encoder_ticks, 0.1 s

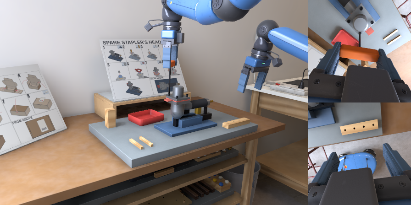R joints -7 9 103 -2 -101 8, 525 -169 203, 20 0 -98, -3 -100 0, 94. L joints -10 51 50 0 -101 -134, 695 102 293, 0 0 -100, -58 82 0, 75. Torso joints 845. Base. Camera -102 741 419, 79 -56 -27, -58 -82 2
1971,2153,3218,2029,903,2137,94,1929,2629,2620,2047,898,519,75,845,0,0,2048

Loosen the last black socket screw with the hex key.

1971,2154,3217,2029,903,2137,94,1929,2631,2608,2049,908,518,65,845,0,0,2048
